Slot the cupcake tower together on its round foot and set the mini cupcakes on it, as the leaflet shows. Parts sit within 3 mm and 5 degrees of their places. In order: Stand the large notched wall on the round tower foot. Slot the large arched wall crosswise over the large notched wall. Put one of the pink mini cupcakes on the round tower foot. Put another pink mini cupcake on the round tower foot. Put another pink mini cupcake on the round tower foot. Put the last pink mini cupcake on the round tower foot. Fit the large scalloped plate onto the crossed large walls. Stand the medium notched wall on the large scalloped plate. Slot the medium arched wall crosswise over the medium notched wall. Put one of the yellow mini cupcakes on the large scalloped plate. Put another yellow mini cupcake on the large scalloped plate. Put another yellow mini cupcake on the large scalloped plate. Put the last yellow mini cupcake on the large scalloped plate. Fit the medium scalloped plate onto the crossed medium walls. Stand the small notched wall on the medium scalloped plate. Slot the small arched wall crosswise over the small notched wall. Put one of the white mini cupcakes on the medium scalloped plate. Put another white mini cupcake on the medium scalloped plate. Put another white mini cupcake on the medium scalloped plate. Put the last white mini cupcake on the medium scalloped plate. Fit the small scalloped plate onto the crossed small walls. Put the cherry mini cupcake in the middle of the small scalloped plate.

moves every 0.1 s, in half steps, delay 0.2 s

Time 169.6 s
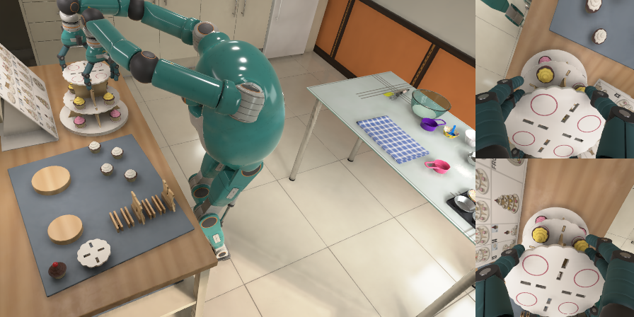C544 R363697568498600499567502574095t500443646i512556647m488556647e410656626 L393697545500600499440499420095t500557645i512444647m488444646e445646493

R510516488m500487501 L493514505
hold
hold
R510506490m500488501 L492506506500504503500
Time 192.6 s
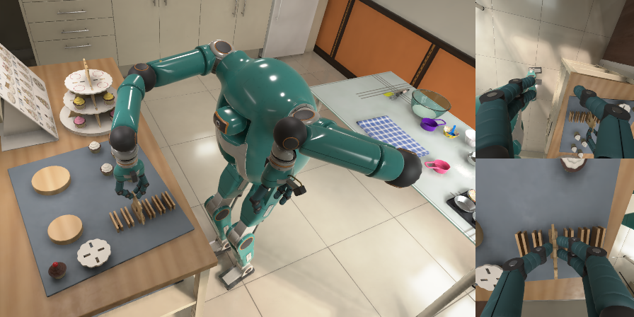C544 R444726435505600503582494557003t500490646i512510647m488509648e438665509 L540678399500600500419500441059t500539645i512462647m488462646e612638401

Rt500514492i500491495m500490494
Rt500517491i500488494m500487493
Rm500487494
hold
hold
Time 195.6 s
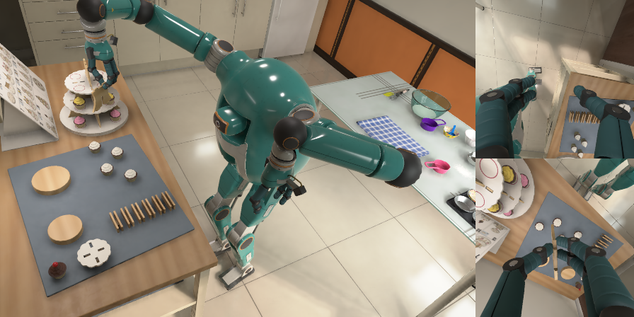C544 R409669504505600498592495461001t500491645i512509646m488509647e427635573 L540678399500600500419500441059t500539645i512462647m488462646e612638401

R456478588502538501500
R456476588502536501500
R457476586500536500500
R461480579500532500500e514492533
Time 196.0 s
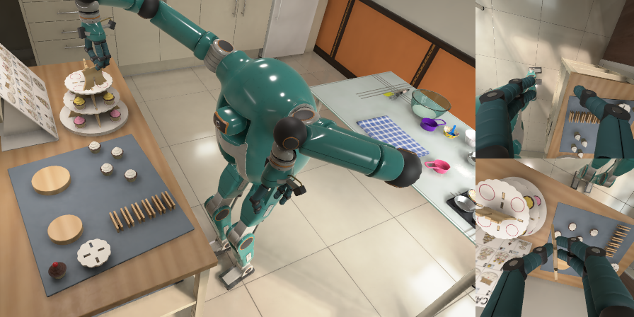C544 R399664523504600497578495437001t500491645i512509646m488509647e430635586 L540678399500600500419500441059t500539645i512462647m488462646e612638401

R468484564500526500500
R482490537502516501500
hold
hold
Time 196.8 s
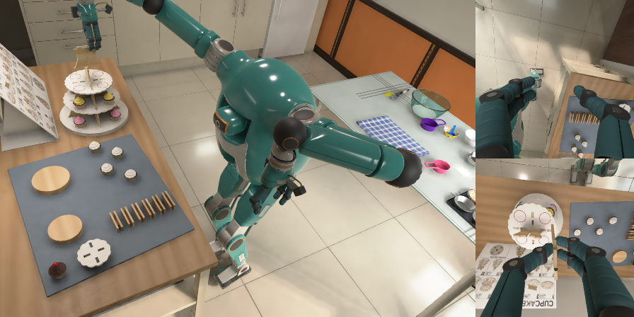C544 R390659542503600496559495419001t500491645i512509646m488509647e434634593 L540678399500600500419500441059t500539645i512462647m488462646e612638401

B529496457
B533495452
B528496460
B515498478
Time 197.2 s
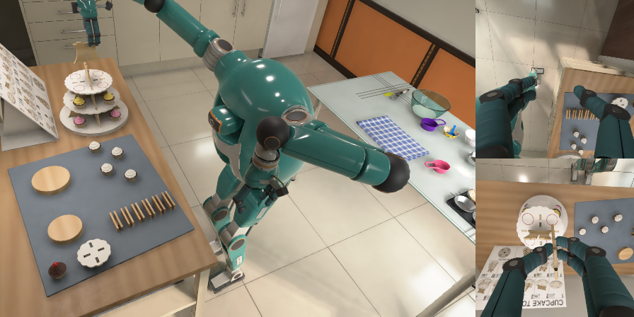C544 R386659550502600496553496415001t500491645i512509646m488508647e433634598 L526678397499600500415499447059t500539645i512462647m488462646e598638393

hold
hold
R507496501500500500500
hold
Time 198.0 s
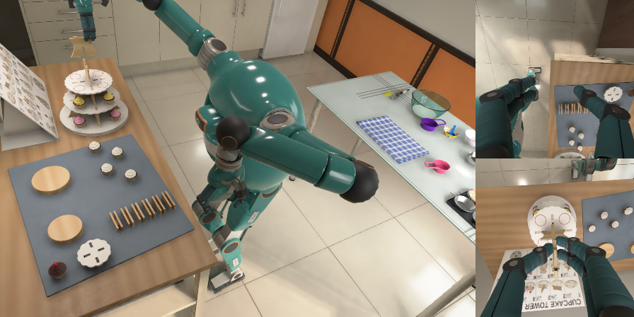C544 R382659558503600496546495412001t500491645i512509646m488508647e433634602 L509678395500600500412500453059t500539645i512462647m488462646e581638386

hold
R497514497
R500526497
R501530498
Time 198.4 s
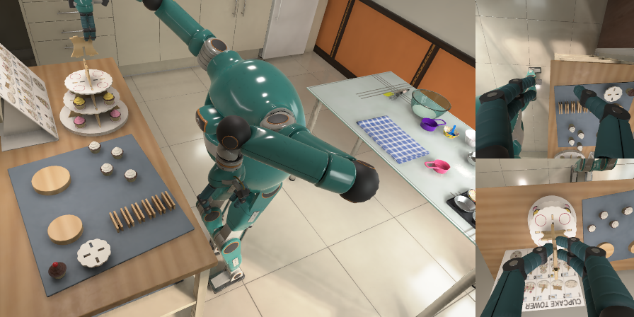C544 R382659558502600496546495412001t500491645i512509646m488508647e433634602 L509678395500600500412500453059t500539645i512462647m488462646e581638386

R501526498
R501516498
R500506500
hold
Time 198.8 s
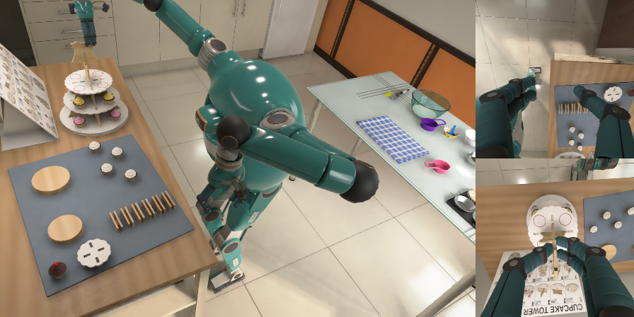C544 R382665557502600496546495412001t500491645i512509646m488508647e433636604 L509678395500600500412500453059t500539645i512462647m488462646e581638386

hold
R498506499497498500500
R497514497494496501500
R498522499
R500528500
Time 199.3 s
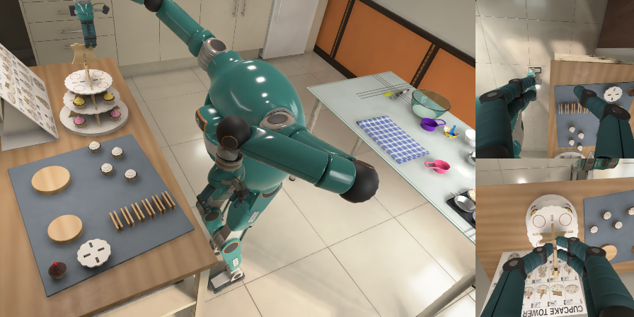C544 R382666557502600495547495412001t500491645i512509646m488508647e433636605 L509678395500600500412500453059t500539645i512462647m488462646e581638386

R500542500
R500554500
R500558500
R500552500
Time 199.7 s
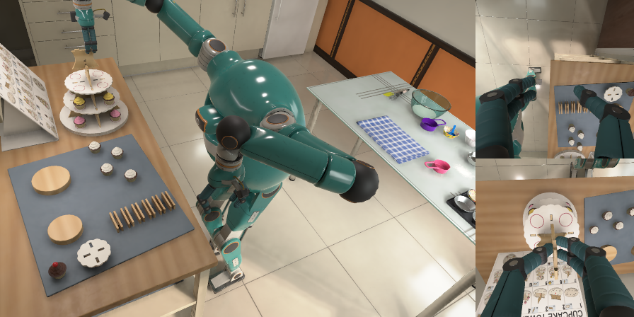C544 R381673557502600494548493412001t500491645i512509646m488508647e434638607 L509678395500600500412500453059t500539645i512462647m488462646e581638386

R500538500
R500522500
R500514500
R500514500
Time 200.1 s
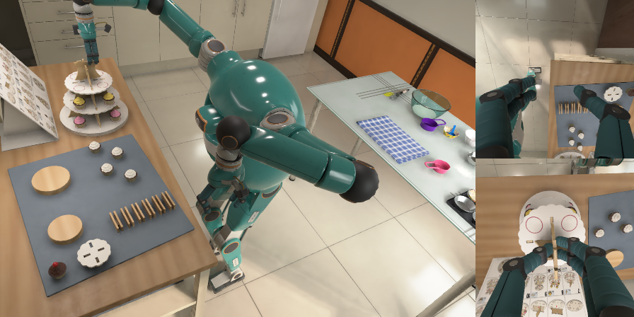C544 R381683557503600494548493412001t500491645i512509646m488509647e435641609 L509678395500600500412500453059t500539645i512462647m488462646e581638386

hold
hold
hold
R502500501t500511495i500490496m500490496
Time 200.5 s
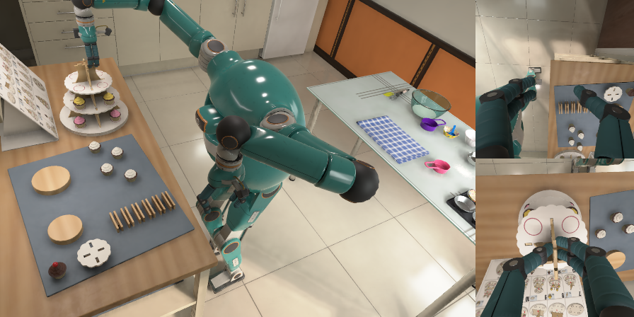C544 R381686557502600494548493412000t500491645i512509646m488509647e435641610 L509678395500600500412500453059t500539645i512462647m488462646e581638386

Rt500504499i500497499m500496499
Rt500499500i500501500m500501500
Rt500498500i500502500m500502500
Rt500497500i500503500m500503500
Rt500496500i500504500m500504500
Rt500496500i500504500m500504500
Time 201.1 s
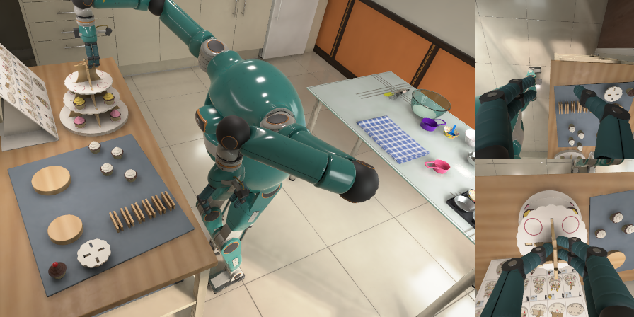C544 R382686557502600494548493412005t500489646i512511646m488510647e435641610 L509678395500600500412500453059t500539645i512462647m488462646e581638386

hold
hold
hold
hold
hold
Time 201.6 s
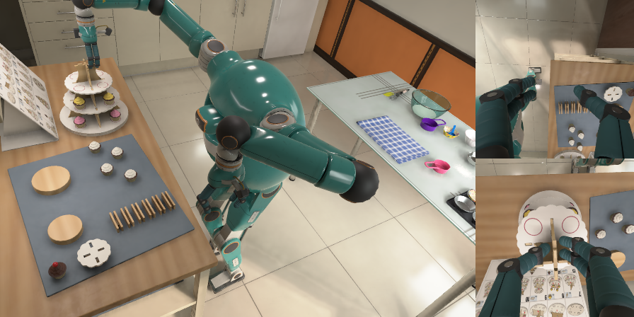C544 R382686557502600494548493412013t500484646i512515646m488515647e435641610 L509678395500600500412500453059t500539645i512462647m488462646e581638386

R500474500
R503448497500498500500t500496500i500503500m500504500
R516436487500494500500t500488500i500512500m500512500
R532444474500486500500t500480500i500520500m500520500
R548476461502474501500
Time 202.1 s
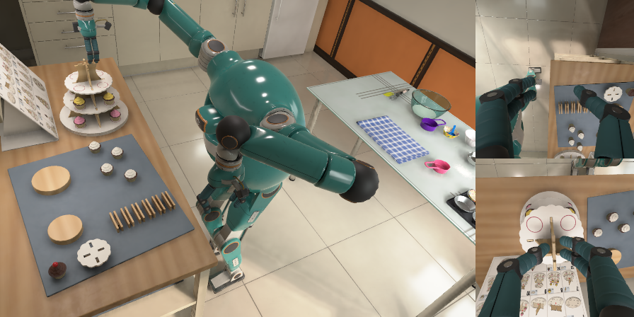C544 R382679557502600493549493413017t500482646i512516646m488517647e435640609 L509678395500600500412500453059t500539645i512462647m488462646e581638386

R559514450502466501500t500489499i500511500m500511499
R567540444502462501500e503500505
R571548442502462501500e499498502
R573550441500462500500m500501500
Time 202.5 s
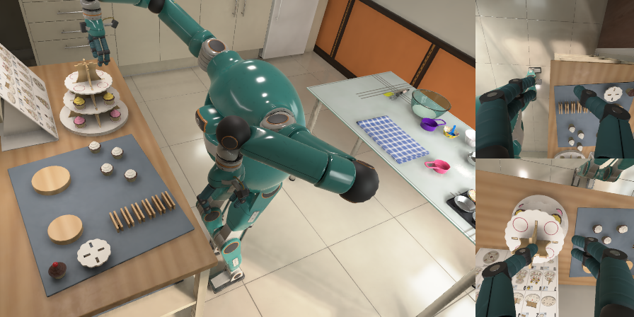C544 R393676548502600495565494424054t500464646i512535647m488534647e435639608 L509678395500600500412500453059t500539645i512462647m488462646e581638386

R570554441500462500500
R558550442499462502500
R546552442499462502500
R530554442500460500500
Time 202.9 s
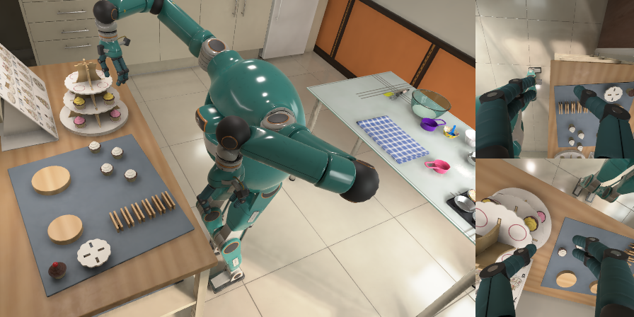C544 R407686537503600496582496443056t500463645i512535647m488536646e434639607 L509678395500600500412500453059t500539645i512462647m488462646e581637386

R515552445502460501500
R498550449502462501500e469514456
R486548452500462503500
R476546454500462503500
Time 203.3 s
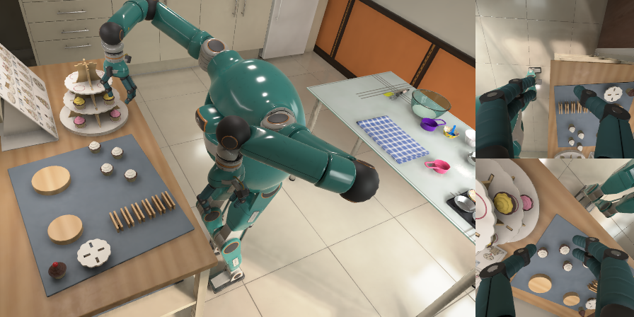C544 R414699523502600498596497473056t500463645i512536647m488536646e427643599 L509678395500600500412500453059t500539645i512462647m488462646e581637386

R466548456500462503500
R456550456502462501500
R449550455500462503500
R446550455500462503500
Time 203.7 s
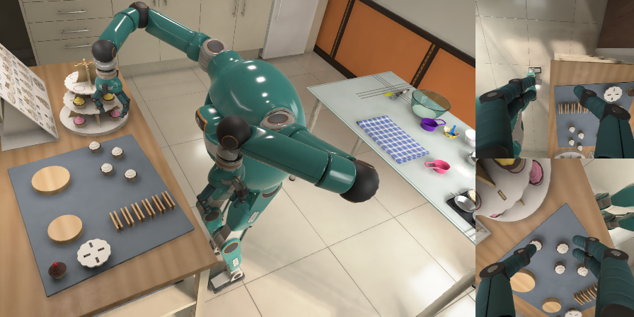C544 R408709513502600499600498501056t500463645i512536647m488536646e421647589 L509678395500600500412500453059t500539645i512462647m488462646e581638386

R448550457500462503500
R454554462500464503500
R461558468500470503500
R475556480499482502500
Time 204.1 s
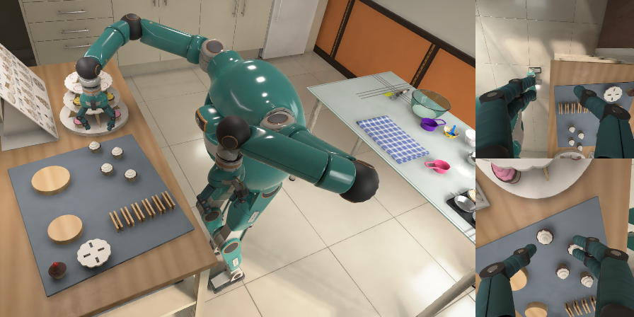C544 R396720504501600500596499529056t500463645i512536647m488536646e416655577 L509678395500600500412500453059t500539645i512462647m488462646e581638386

R489546491
R496528499
hold
hold
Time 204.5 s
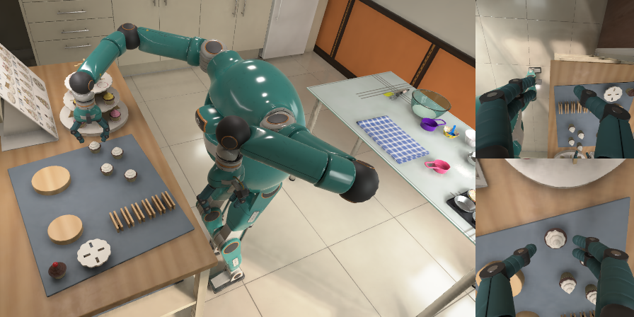C544 R392731500501600500592499539056t500463645i512536647m488536646e414661571 L509678395500600500412500453059t500539645i512462647m488462646e581638386

hold
R502516501
R503532503
R503538503
R500532500e498508496
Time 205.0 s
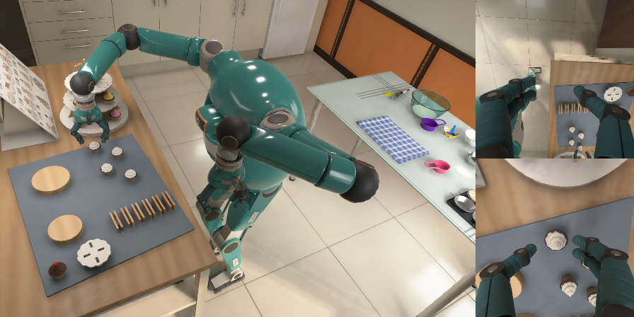C544 R392731500500600500592500539056t500462645i512536647m488536646e414662571 L509678395500600500412500453059t500539645i512462647m488462646e581638386

R500520500
hold
hold
R500500500t500504500i500496500m500496500
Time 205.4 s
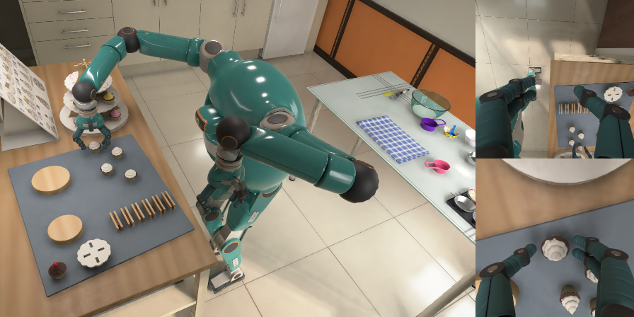C544 R392739501500600500592500539056t500463645i512536647m488536646e414665571 L509678395500600500412500453059t500539645i512462647m488462646e581638386

Rt500512500i500488500m500488500
Ri500488500m500488500
Rt500501500i500499500m500499500
Rt500501500i500500499m500499500
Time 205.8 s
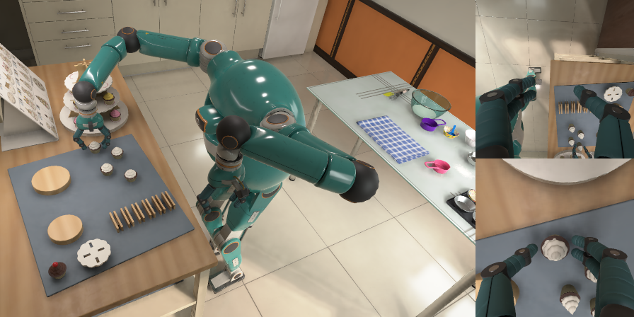C544 R392739501500600500592500539048t500467645i512532647m488532647e414665571 L509678395500600500412500453059t500539645i512462647m488462646e581638386

Rt500504499i500498499m500497499
hold
hold
R502478501t500502500
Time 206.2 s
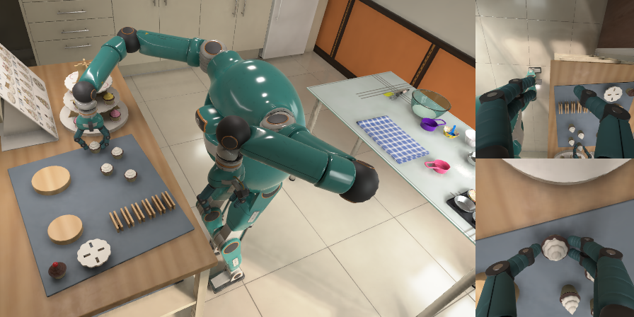C544 R392739501500600500592500539040t500471645i512527646m488528647e414665571 L509678395500600500412500453059t500539645i512462647m488462646e581638386

R505454507500498500500
R518436522500488500500
R533430545502478501500
R542428559500472500500
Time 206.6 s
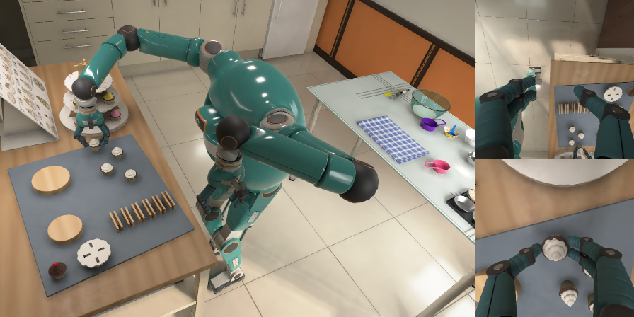C544 R392736501500600500592500539038t500471645i512527646m488527646e414662572 L509678395500600500412500453059t500539645i512462647m488462646e581638386

R543430564501468498500
R538430567501466498500
R528428567500466500500
R514428571501468498500
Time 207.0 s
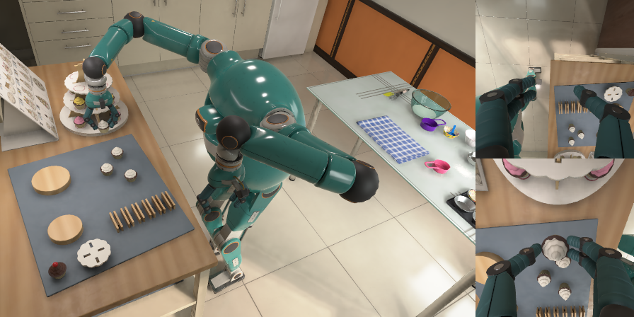C544 R401719512500600500582500557038t500471645i512526646m488527646e418654585 L509678395500600500412500453059t500539645i512462647m488462646e581638386

R497426573501468498500
R480428572501468498500
R468432570503470500500
R458434569502470501500
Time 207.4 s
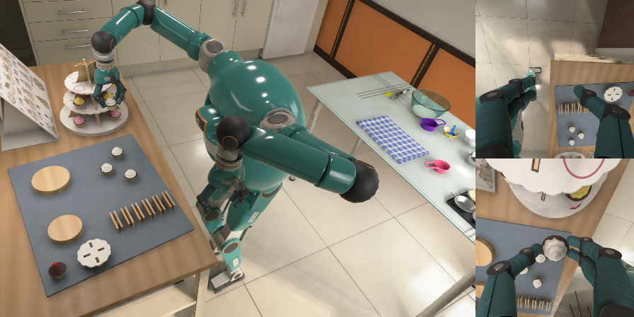C544 R404704528500600500566501575038t500472645i512526646m488527646e426647600 L509678395500600500412500453059t500539645i512462647m488462646e581638386

R455442567500470500500
R459468562501472498500
R466498550503478500500
R479524529502488501500e510500513
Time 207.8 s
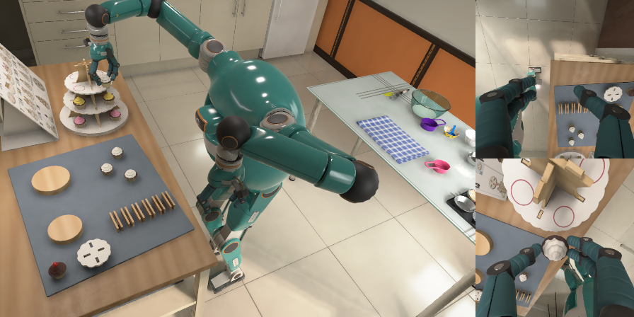C544 R397691541499600500550501587038t500472645i512526646m488527646e433643607 L509678395500600500412500453059t500539645i512462647m488462646e581638386

R490536512e506500508
R497524503
hold
hold
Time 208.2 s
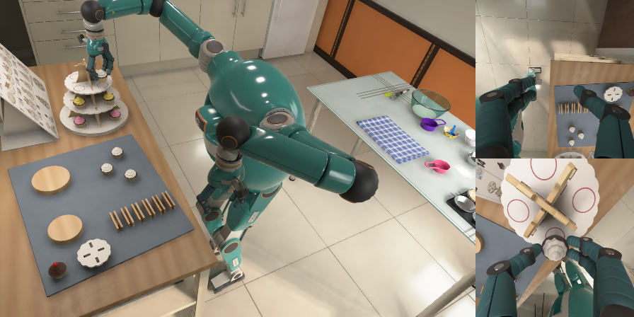C544 R391693550500600500538500592037t500472645i512526646m488527646e435643610 L509678395500600500412500453059t500539645i512462647m488462646e581638386

R500508500t500503499i500498500m500499500
R497516500
R497518500
R500516500m500498500
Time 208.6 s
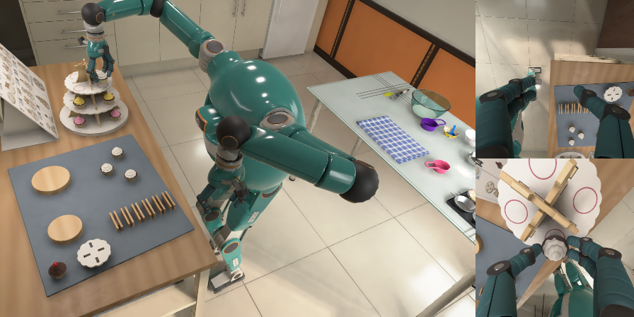C544 R391694550499600500538500592037t500472645i512526646m488527646e435644610 L509678395500600500412500453059t500539645i512462647m488462646e581638386

R500510500
hold
hold
hold
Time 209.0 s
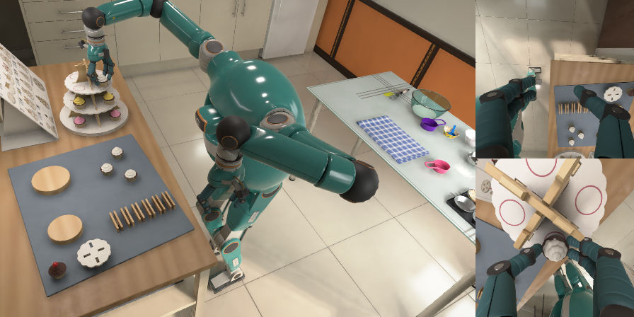C544 R391698550500600500538500592036t500473645i512526646m488526647e435644610 L509678395500600500412500453059t500539645i512462647m488462646e581638386

Rt500501500i500499500m500499500
Rt500499500i500501500m500501500
Rt500497500i500503500m500503500
Rt500496500i500504500m500504500
Rt500495500i500505500m500505500
Rt500495500i500506500m500505500
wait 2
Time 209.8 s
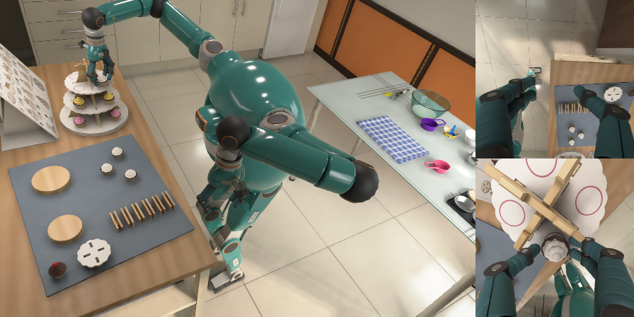C544 R390698550499600500538500592045t500468645i512530646m488531647e435644610 L509678395500600500412500453059t500539645i512462647m488462646e581638386

hold
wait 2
R502476501
R501450498t500497500i500502500m500503500
R504428485
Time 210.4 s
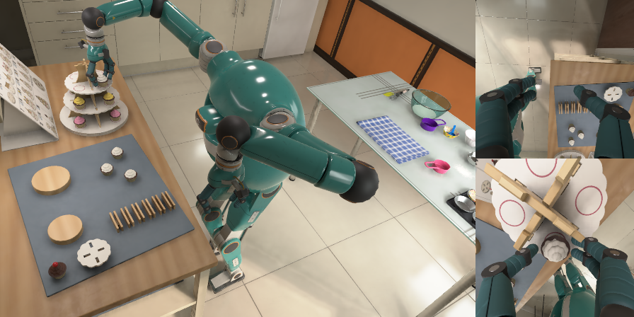C544 R390697550500600500538500592051t500465645i512534646m488533647e435644610 L509678395500600500412500453059t500539645i512462647m488462646e581638386

R510426469500502500500i500502500m500502500
R513456446500514500500
R518498432501528498500
R519532420500532497500
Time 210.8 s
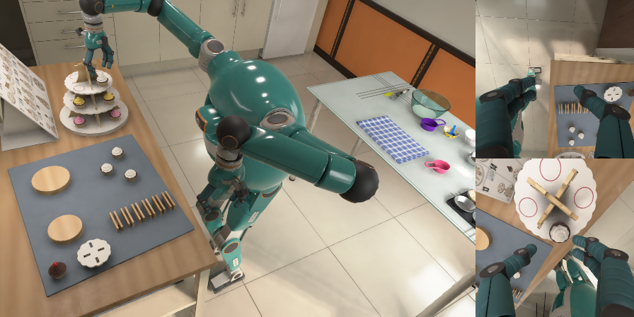C544 R392683545499600500540501592055t500463645i512535646m488536647e433642607 L509678395500600500412500453059t500539645i512462647m488462646e581638386

R521550416498530499500
R523558415500528500500e470508449
R522558417500528500500
R523556415499528502500
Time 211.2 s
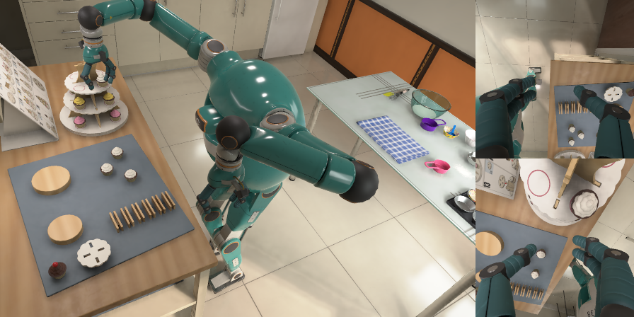C544 R395689530500600500557500582056t500463645i512535646m488536647e426643598 L509678395500600500412500453059t500539645i512462647m488462646e581638386

R522560417499528502500
R522558417498528499500
R521558416498528499500
R522556417499528502500
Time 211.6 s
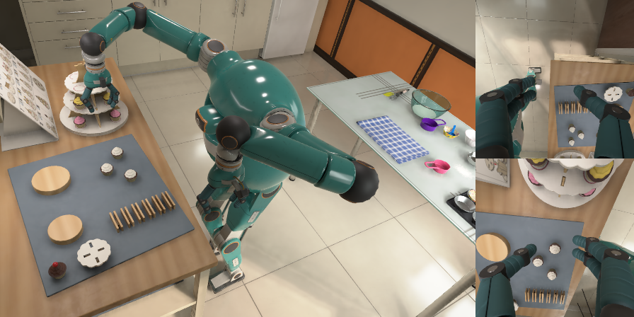C544 R401703510499600501575500566056t500463645i512536646m488536647e420646585 L509678395500600500412500453059t500539645i512462647m488462646e581638386

R522556417499528502500
R522558417498528499500
R522558417498528499500
R521556419499526502500
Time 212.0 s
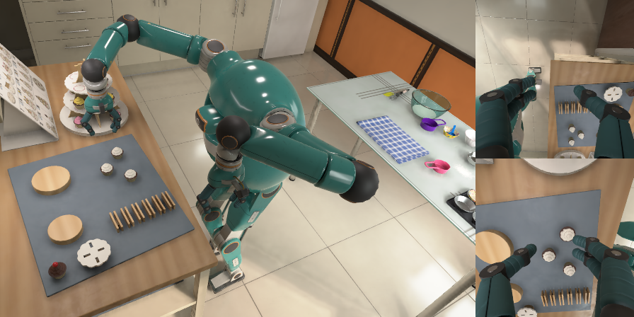C544 R406715492500600501587500549056t500463645i512536646m488536647e415652569 L509678395500600500412500453059t500539645i512462647m488462646e581638386

R518554424499524502500
R515548447500518500500
R507538472500510500500
R503522490
